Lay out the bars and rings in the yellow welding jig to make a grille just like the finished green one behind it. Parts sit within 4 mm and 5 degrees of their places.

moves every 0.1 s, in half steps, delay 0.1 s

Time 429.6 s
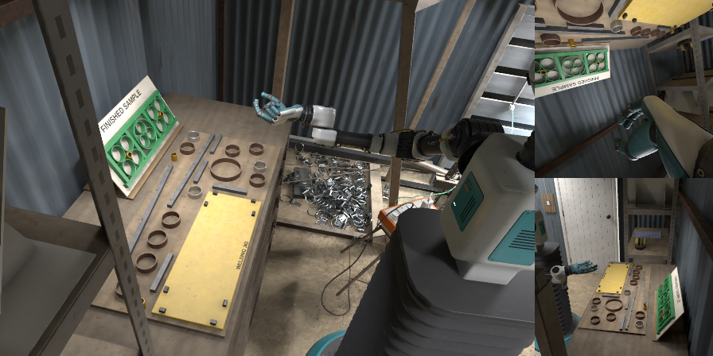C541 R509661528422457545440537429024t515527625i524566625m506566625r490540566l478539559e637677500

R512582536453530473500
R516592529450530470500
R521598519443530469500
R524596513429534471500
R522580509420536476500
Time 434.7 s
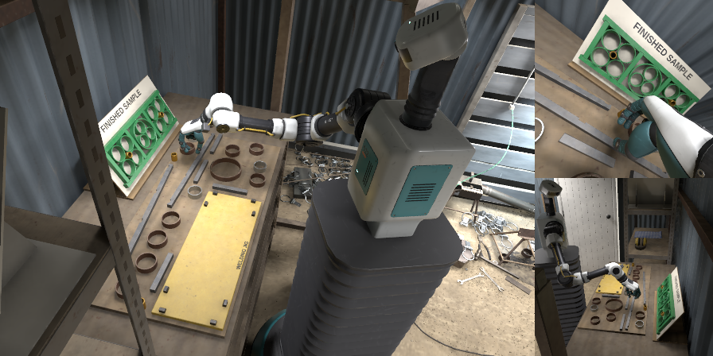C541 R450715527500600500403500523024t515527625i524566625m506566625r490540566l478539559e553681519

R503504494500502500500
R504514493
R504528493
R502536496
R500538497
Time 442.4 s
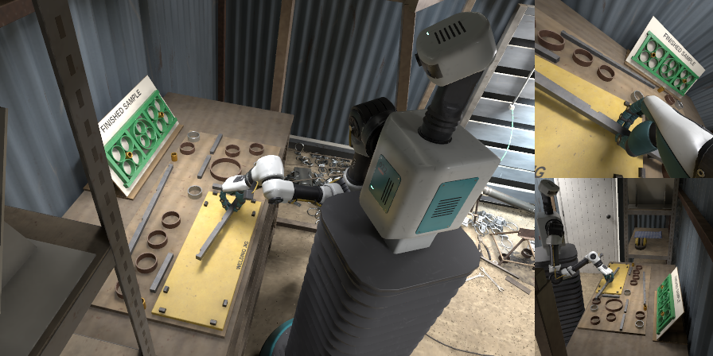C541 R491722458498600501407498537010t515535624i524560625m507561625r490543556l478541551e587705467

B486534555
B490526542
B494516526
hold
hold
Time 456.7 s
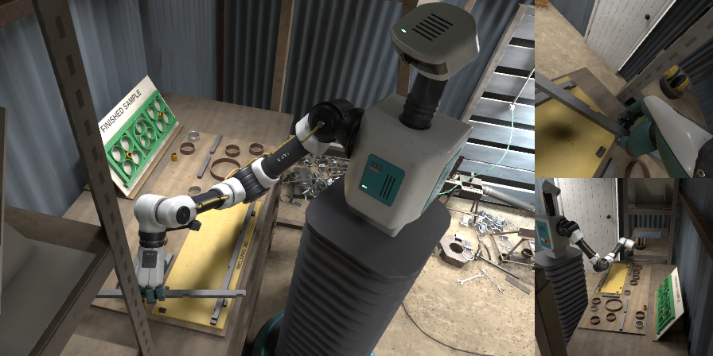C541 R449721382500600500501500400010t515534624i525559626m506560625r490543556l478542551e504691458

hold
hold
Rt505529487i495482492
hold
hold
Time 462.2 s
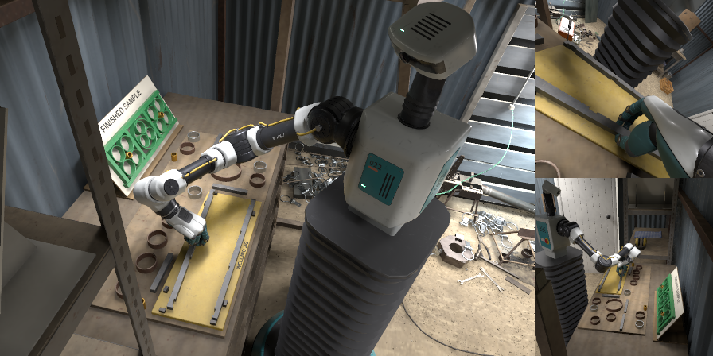C541 R464728432502600502598499480010t515534624i525559625m507560625r490543556l478542551e498675484

R493504501
R491504503
hold
hold
hold
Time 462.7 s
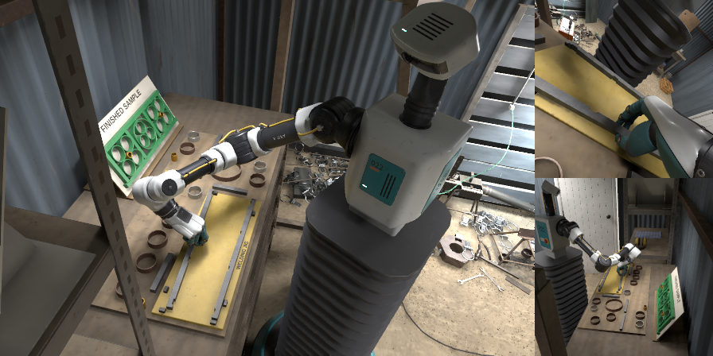C541 R463729432502600502598499480010t515535624i525559625m507560624r490543556l478542551e497676483

R499504501
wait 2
R503500500
R506494500
R507494499
R509496497
R511496498499500501500
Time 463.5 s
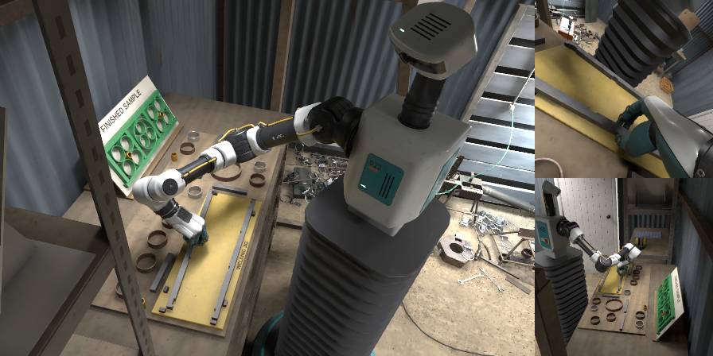C541 R464728432502600502598499479010t515534624i525559625m507560624r490543556l478542551e497675484

R513496496
R510500499497500503500t505529487
R506502497
R500502500
R497500500499500501500
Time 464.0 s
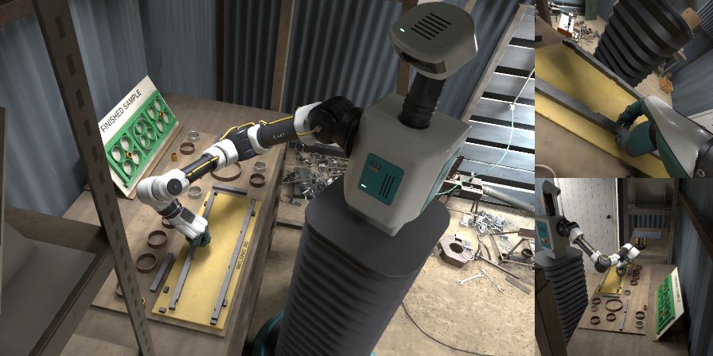C541 R465729432500600501598500479010t515534624i525559625m507560624r490543556l478542551e498674486

R494498503
R491494503
R491496503
R491496503t505529487i496483493m498486494
R493496501
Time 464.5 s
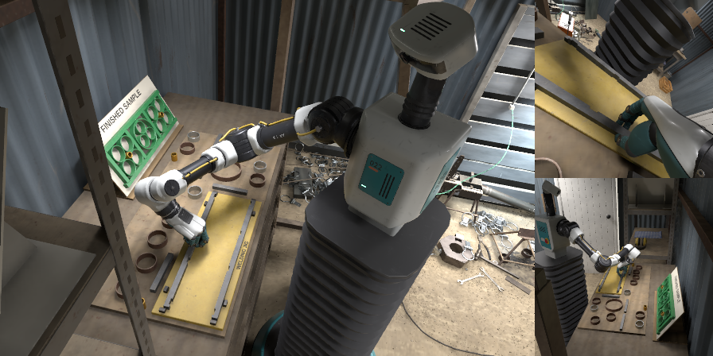C541 R464730432500600500598500479010t516534624i525559626m507560624r490543556l478542551e498675485

hold
hold
R503496500
hold
hold
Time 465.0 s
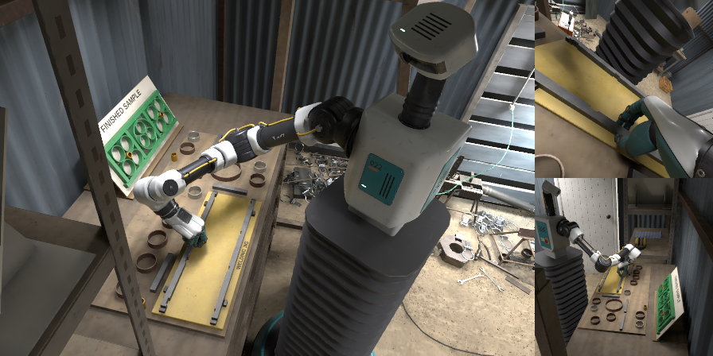C541 R463730432500600500598500479010t516534624i525559626m506559625r490543556l478542551e498675484

R503500500t503523491i496487495m500490495
Rt501508498i499496499m500496499
R503498500t500499500i500501500m500501500
Rt500497500i501503500m499503500
R501498499t500496500i501505500m500505500
Rt500496500i500506500m500506500r500498504l500499504
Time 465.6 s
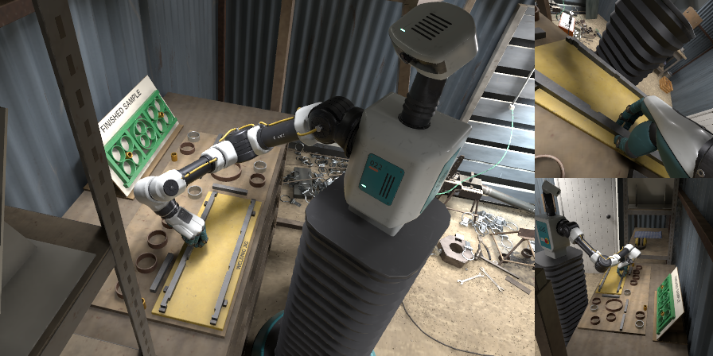C541 R463730432500600500598500479015t515531624i525561626m506561625r490543556l478542551e498675485

Rm500503501l500499503
Rt500499500i499502500m500501500r500498507l501498506
R503488500r500500504l500500503
R503476500r500500502l500500503
R496464501500506500500t500499500m500501500r500500502l500500502
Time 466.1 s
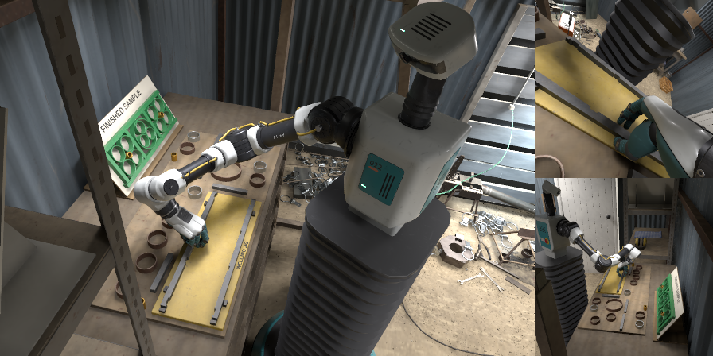C541 R463729433500600500598500479022t515528624i524566626m506565625r490541562l478540556e498675485

R486458500500516500500
R472462499500530500500
R459474497500544500500r500500502l500500501
R444488495500556500500
R434494494500560500500
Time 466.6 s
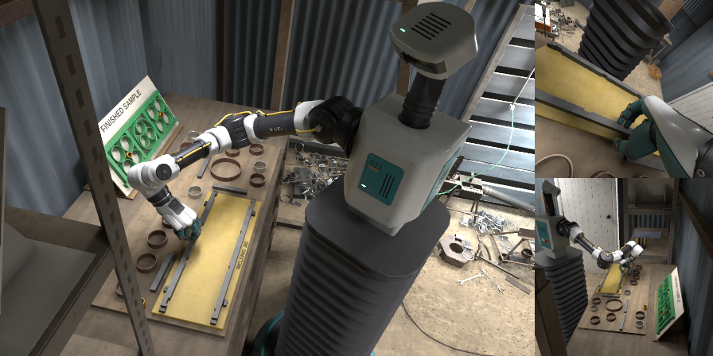C541 R457722433500600501591500458024t515527624i524566626m506566625r490541565l478540559e493665489

R429496492499560501500r500499501l501499501
R431498494499560501500
R435498492500560500500
R441496490500560500500
R448496489500560503500
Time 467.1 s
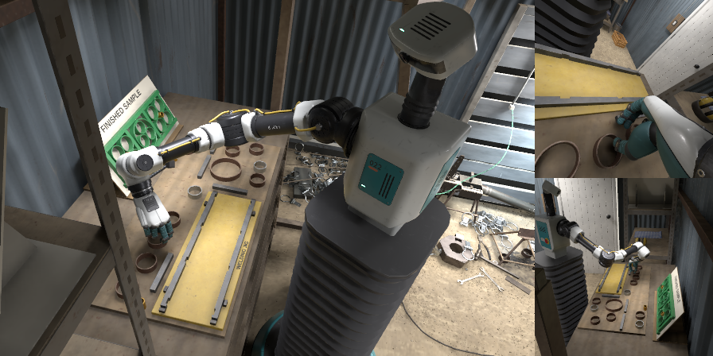C541 R439721431501600500558500418024t515527624i524566626m506566625r491540566l479539560e491663488

R454498489500562503500
R459498489501562501500
R465496486500560500500
R471498484499560501500
R475498482500560503500
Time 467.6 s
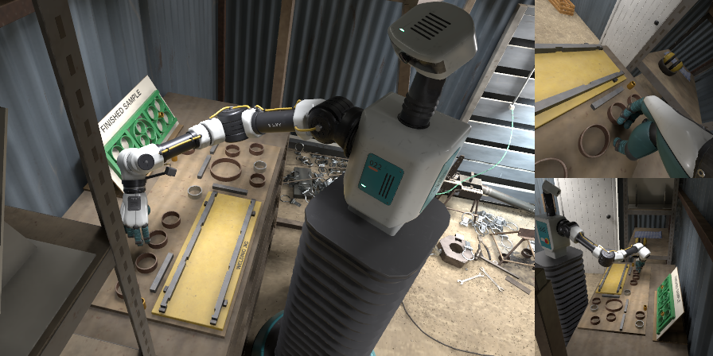C541 R428721428501600500509500400024t515527624i524566626m506566625r491540566l479539560e491660490

R481498482501560501500
R486496480500562500500
R492496480500562500500
R498498477501560501500
R505498476501560501500
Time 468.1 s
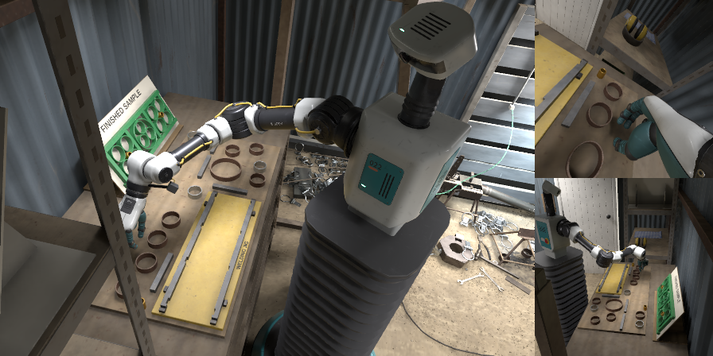C541 R424721424501600501459501409024t515527624i524566626m506566625r491540566l479539560e494659495

R509498475499562501500
R514496474499560501500
R519498474500560500500
R523498472500562500500
R528498471501562501500
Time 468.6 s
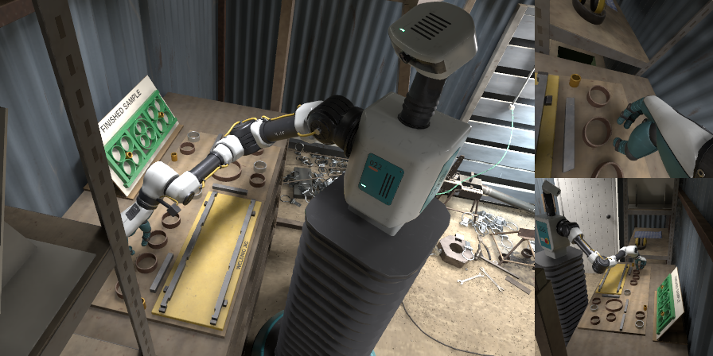C541 R427722418501600500419501441024t515527624i524566626m506566625r491540566l479539560e501672492

R535496470501562501500
R541496467501560501500
R545498469501560499500
R546498470501558499500
R543500473501554499500
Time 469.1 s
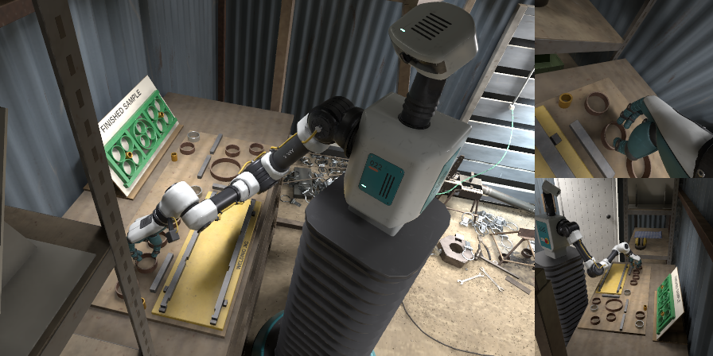C541 R435721411500600499401500489024t515527624i524566626m506566625r491540566l479539560e513694472

R540502476501546499500
R536506480501534499500
R529514484501522499500
R520518489503512500500
R511516495
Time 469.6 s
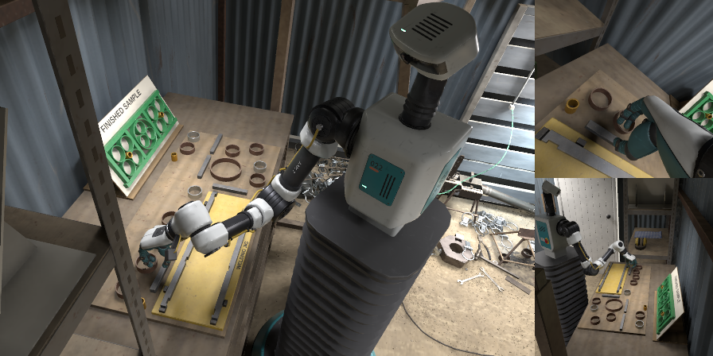C541 R444724406500600500402500521024t515527624i524566626m506566625r491540566l479539560e526703450

R506508497
hold
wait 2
R503500497t500503500i499497500m500499500
R503502497t501513497i499493498m500495498r500501498l500500498
R501504499t500505499i499497499m500498499r499500500l500500499
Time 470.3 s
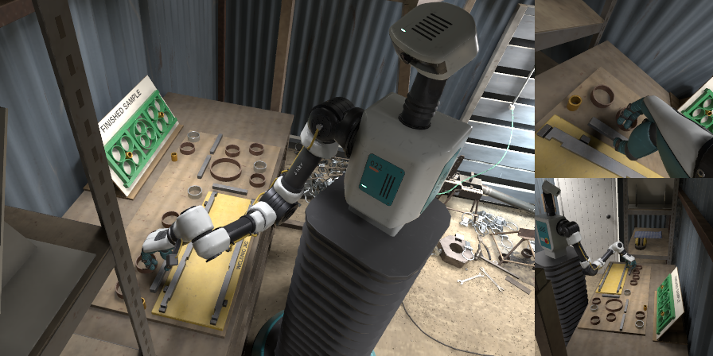C541 R445726406500600500402500521023t515528624i524565626m506566625r491540566l479539560e527703450

R501508499t501514496i499493498m500493498r500501498l500501498
R503512500t500498501i500501501m500501501r500500501l500500501
R503514500t501508497i500496499m500496499r500500499l500500499
R501512499t499492502i501503501m500503501r500500501l500500502
R501510499t500503500i500498500m500498500r500500499l501500500
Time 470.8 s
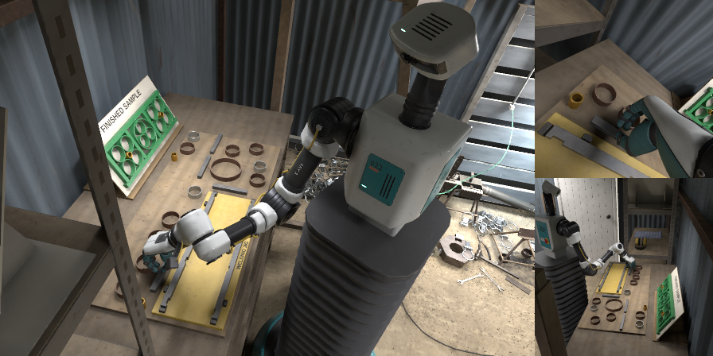C541 R445728406500600501402500521008t516538622i523560625m506562624r490540565l479539559e528704450

R500506500t500500501
R496502501t500500501i500501500m500499500r499500500
R491500503t499492501i500506500m500504501r500500501l500500501
R490500501t499490502i501507501m500506502
R490500501499500499500t499489501i500507501m500508502r500500501
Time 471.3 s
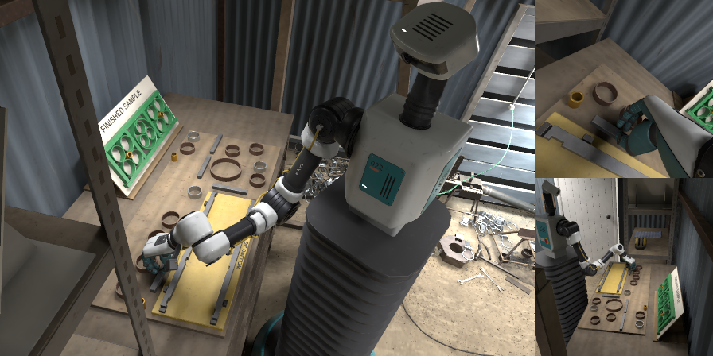C541 R444730406500600500402500521009t516536623i523561625m506560624r490540565l479539559e527703450

R490500501t499490501m501508502
Rt500491501i500502500m501507501
R503500500t500493501
R509500497t500497500i500499500m500502500
R511502498t500501500
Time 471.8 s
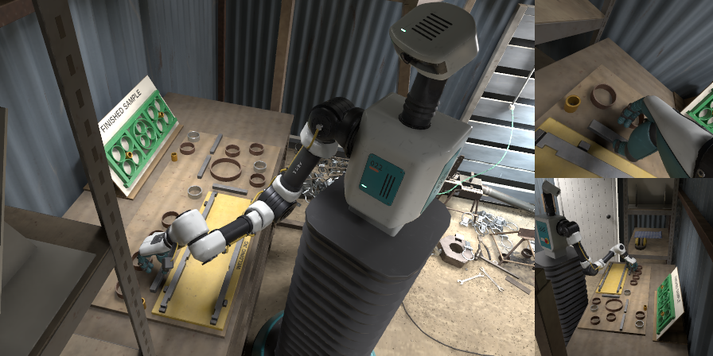C541 R442730406501600500402501521030t515523625i524567625m507569626r490540566l479539560e526703451

R509502497t500506499i500499500m499498499
R504506499t501513497i500496498m499494498r500500498l500500498
R501506499t502521495i499492498m499491497r500500497l500500497
R501506499t502521494i499491497m500491497l501500497
Rt501514496r500500497l501501497
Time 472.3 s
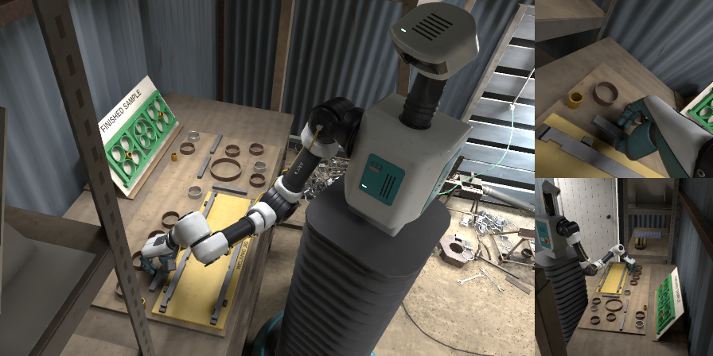C541 R443732406501600500402501521015t516533623i523563624m506564624r490540564l479539558e527703451

R501502499t501512496r500500497
Rt501514495i499492498m500494498l500500498
Rt501516494i499491498m500493498r500500497l500500498
Rt502517494i499490498l500500498
Rt502518493i499489497m499492497r500501498l500501498
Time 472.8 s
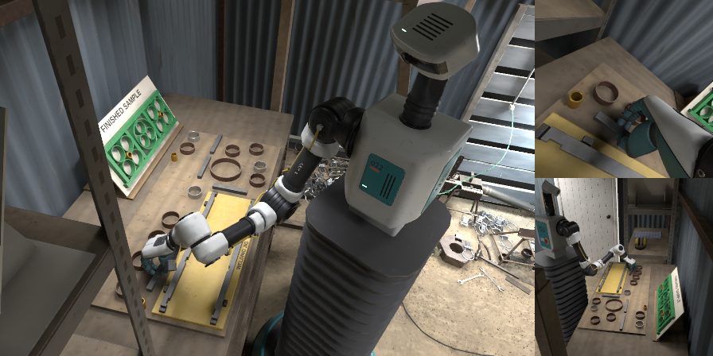C541 R443732406500600500402500521010t516537622i523562624m506562623r490540560l479540555e527703451

Rt502520492i498488496m499491497
R501500499t502522491i498487495m499490496r500501499l500501499
R506486497500492500500
R509470495500484500500t502523490i498486495m500489495r500501498l500501499
R514454489500468500500t502517493i499490497m500491497
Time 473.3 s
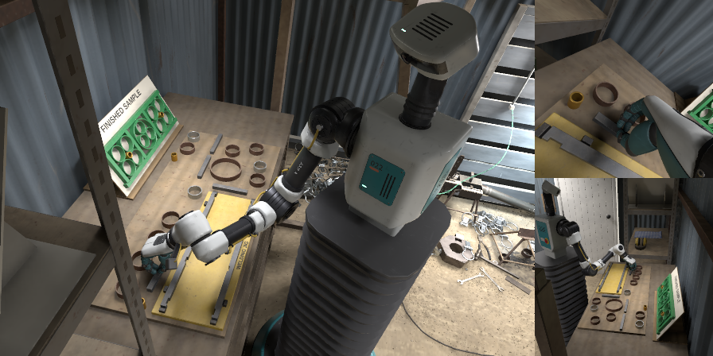C541 R443730406500600500402500518000t516544620i523557623m506558623r490541558l478541552e527703451

R517446484500456500500t502509496r499501499
R525454477500446500500t502510496i499491498m500496499
R525472477500452500500t499490504i500504501m500505503r500498509l501497508
R516488485500472500500t500501501i499498500m500499501r500499507l501498506
Rt499491504i500503501m500505503r500499508l501498507
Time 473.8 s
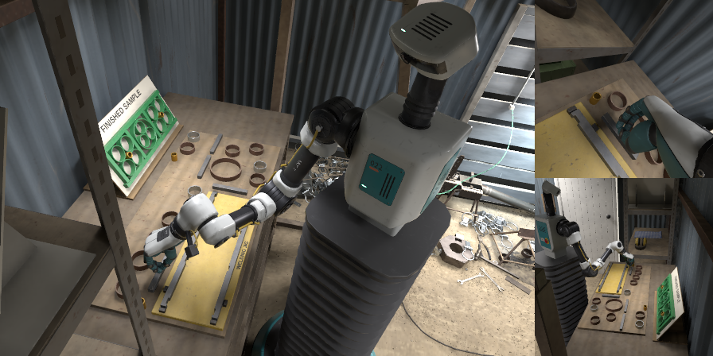C541 R448721401501600500402501482000t516546620i523556624m506555623r490540561l479540555e526702457

Rt500502500i500498500m500499500r500500501l500500501
Rt499488503i501504501m500505502r500500502l500500501
R500498500500504500500t499485502i500509501m500509501
R500498503500512500500l500500501
R494496508500524500500
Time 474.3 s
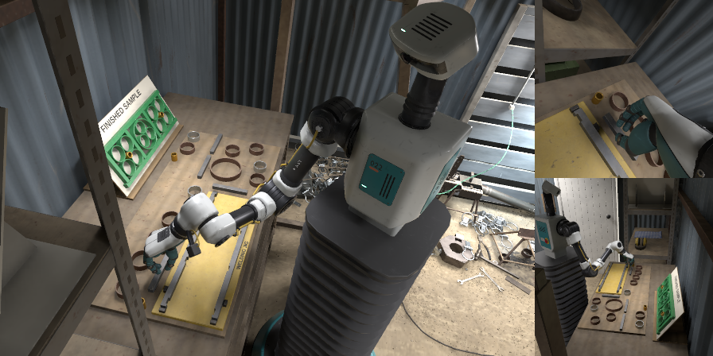C541 R448721401501600500402501482014t515533624i524562625m506562625r490540566l479539559e526702458

R490496512500532500500
R485500517501536501500m500501500
R485502517501536501500
R487510515501528501500
R490516512500520500500
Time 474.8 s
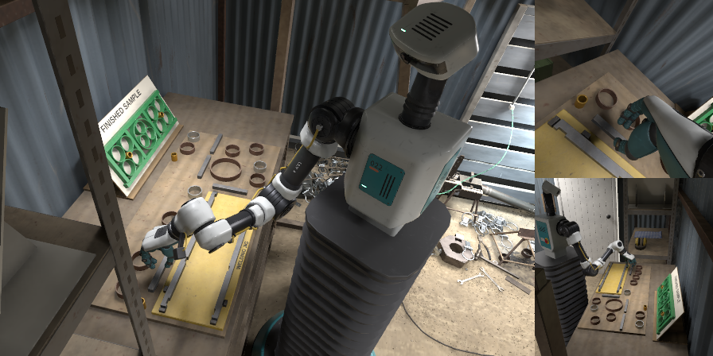C541 R445722405500600500400500509023t515527624i523566625m506566625r490540566l478539560e525703454

R496518507500510500500
R498512504
R500506500
hold
hold
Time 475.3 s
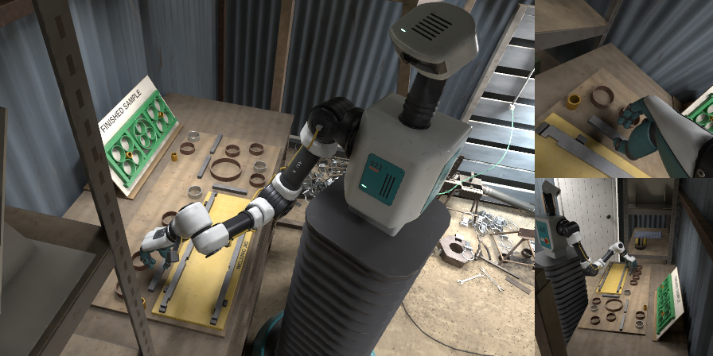C541 R443726407500600500401500516023t515527624i523566625m506566625r490540566l478539560e525703453

hold
R503498500500502500500t500501500
R503506500500508500500
R503514500501512501500
R503524500
R503528500
R501522501
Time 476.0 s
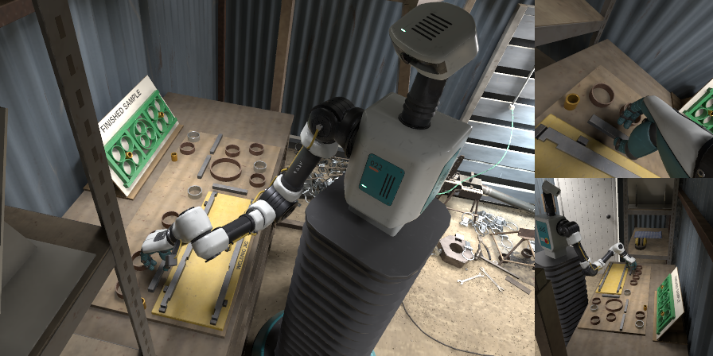C541 R443728407500600500402500521022t515528624i523566625m506566625r490540566l478539560e527703452

R501510499t500505500i500495500m500495500
R503504500
R501502499t500505500i500495500m500495500
Rt500505500i500495500m500495500
Rt501509497i500496498m500497498r500500499l501500499
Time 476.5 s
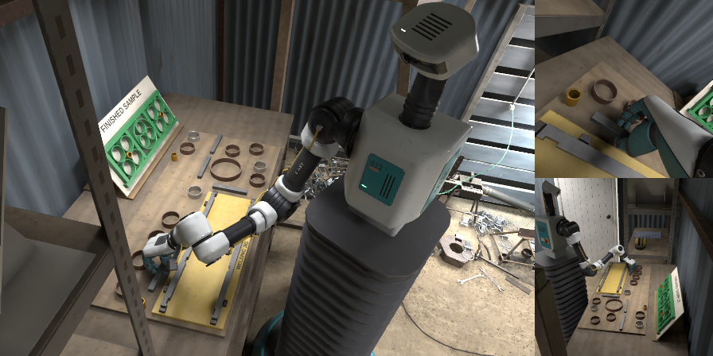C541 R443732407500600501402500521014t515532625i523561626m506561625r490540566l478539560e528704452

Rt502520492i499491496m500493496r500500497l501500497
Rt503527488i498488495m499489494
Rr500500497
R503484500t504527488i497486495m499487494r500500497l501500497
R501470499
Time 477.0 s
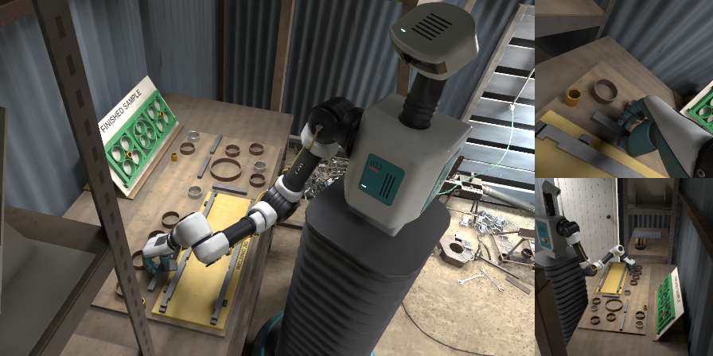C541 R443732407500600501402500521010t515535624i524560625m506561625r490540563l479539557e528704452

R504454496500490500500i498485494r500500497
R509442492500480500500r500500497l500500498
R516448485500464500500
R520466478500450500500t503525489i497486495r500501497l500501498
R529484470500440500500
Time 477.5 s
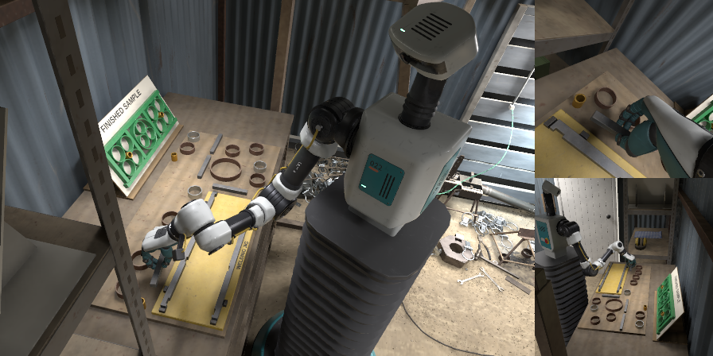C541 R445723405500600501400500504010t515535624i524560625m506561625r490540559l479539553e526703454

R534490463500438500500
R541494456497436500500t503524490m499488495r500501499l500501499
R544496450497436500500
R547496448500436500500
R547496448500438500500t503523490i498487495r499501499l500501499
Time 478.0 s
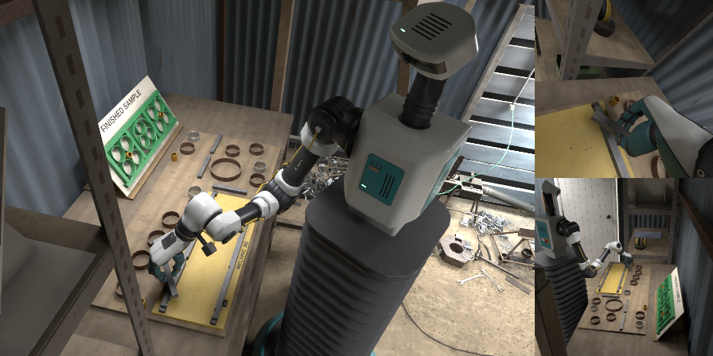C541 R454722395500600500412500452010t515535624i523561625m505560625r490542557l479541551e528703460

R545496449500438500500
R541496453499436499500
R537494457499438499500
R534494463499440499500
R528496468500446500500
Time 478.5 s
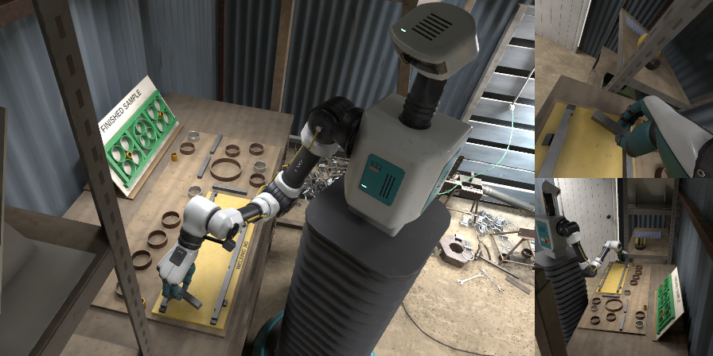C541 R464722384500600500449500414010t515535624i523561625m505560625r490542556l478542551e527703457

R525496474500454500500
R520498478499466499500
R515500483499476499500
R512504489
R507506493500494500500
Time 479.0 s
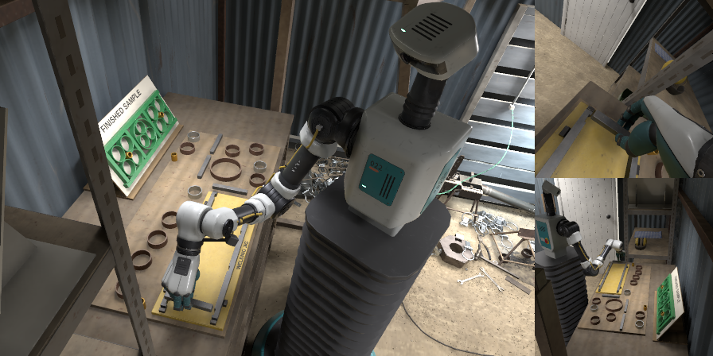C541 R469722378500600500479500402010t515535624i523561625m505560625r490542556l478542551e524702454

hold
hold
hold
R501496501496498504500
R503498503494496508500
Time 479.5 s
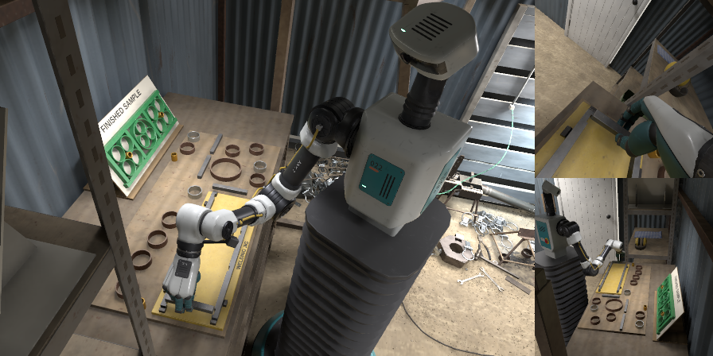C541 R469723378500600500480500402010t515535624i523561625m505560625r490542556l478542551e525702454

R503502503
R503508500
R503508497
R503506497t502523490r500501500
R501502501
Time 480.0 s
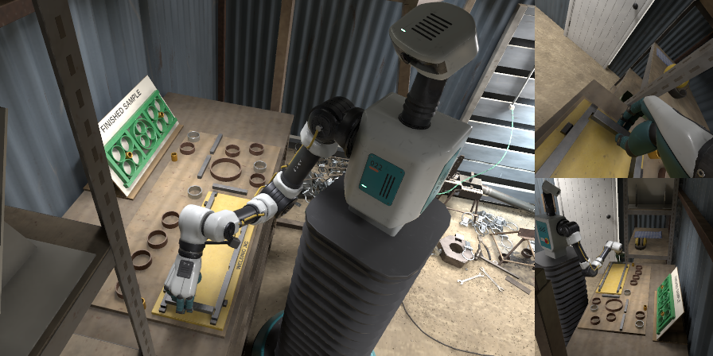C541 R469725378497600498482497402010t515535624i523560625m505560625r490542556l478542551e526703456

R503500506
R503500509
R504500507
R506498503
R507498499t502524490i499486494m500488494
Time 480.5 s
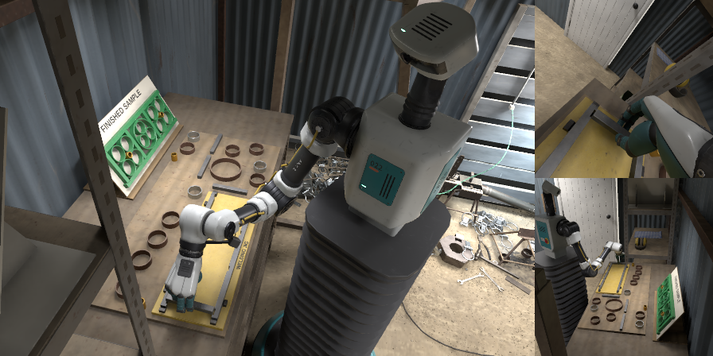C541 R469726379497600498482497402010t515535623i523561625m505560625r490543556l478542551e526703458

R506498495
R504496493
R502498493
R500500494t501525489
R500504497
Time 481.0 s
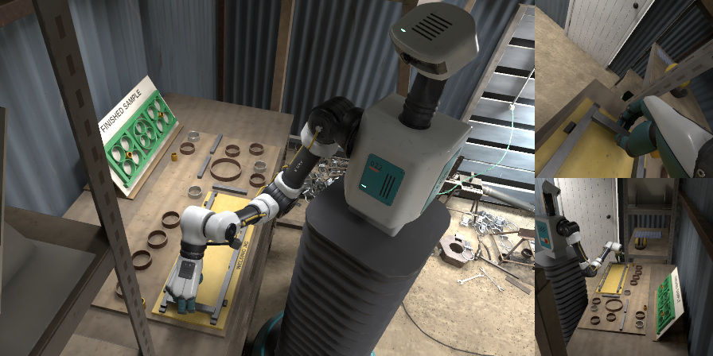C541 R470727378497600498482497402010t515535624i524560625m506560625r490543556l478542551e527703456

R501506501
R501508501
R500508500
Rt502526489i497486495
hold
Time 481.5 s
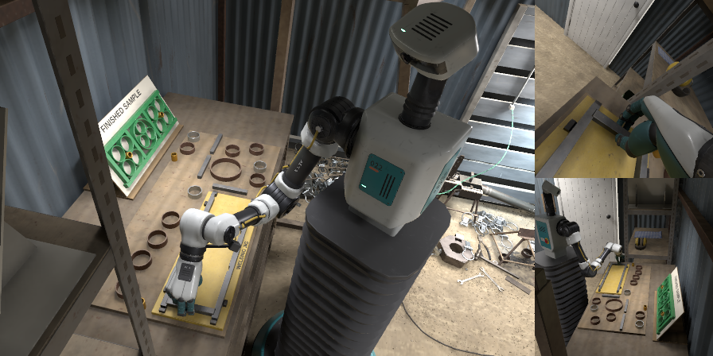C541 R469729379497600498482497402010t515535624i524560625m506560625r490543556l478542551e528703457

hold
R503496500t501520492i498489496m500491495
R501496499t500507498i500496499m500497499
R500494497t500499500i500501500m500501500
Rt500497500i500503500m500503500
R503494497t500497500i500504500m500504500
hold
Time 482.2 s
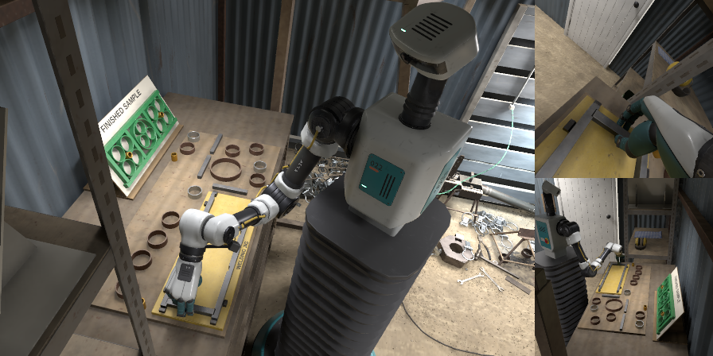C541 R469729378497600498482497402014t515532624i523562625m506562625r490543556l478542551e528703456

Ri500501500m500501500
Rt500498500r500499502l500499502
R501492499i501500500m500501500r500497504l500499503
R501478499i500501500r500498506l501498506
R493464498500504500500r500499504l500499504
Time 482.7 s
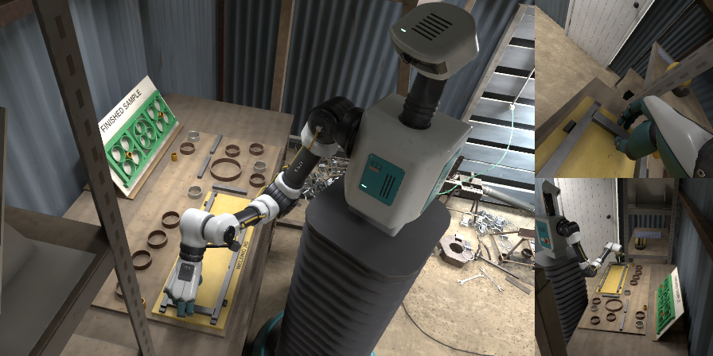C541 R469728378497600498482497402020t514529624i524564625m506565625r490541559l478541553e528703456

R480458497500510500500i500501500
R459466492500516500500t501499500i500501500m500501500r500500502l500500502
R437478485501522499500r500500502
R416490483501526499500r500500502
R403494482501528499500r500500502l501500501
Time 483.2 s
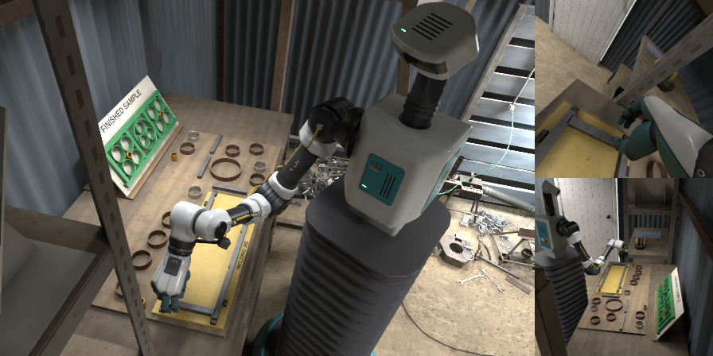C541 R460721377497600498470498405022t515528624i523566625m506566625r490540564l478540558e521701453

R397496481501530499500r500500502l501500501
R394496481501530499500
R396498480500530500500l500499501
R397496481500530500500
R404496483500528500500
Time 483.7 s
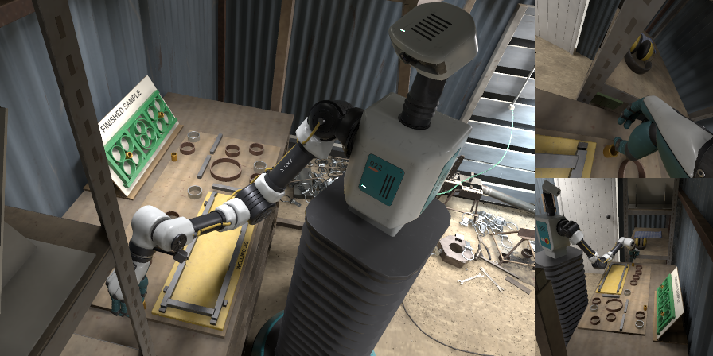C541 R434721372500600500447499415023t515528624i523566625m506566625r490540566l479539559e508694441

R414496485500524500500
R432502487501518501500
R449506490501512501500
R469510493500506503500
R483510497
